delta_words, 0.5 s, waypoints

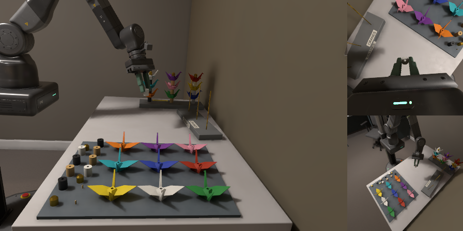R -99 207 972, 30 91 -30, -71 0 -70, 20. Base. Camera 381, 2 31 95, 100 -7 0

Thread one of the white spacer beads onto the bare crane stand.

R right 75 up 35 away 95 ccw 21 close 20 B500500500
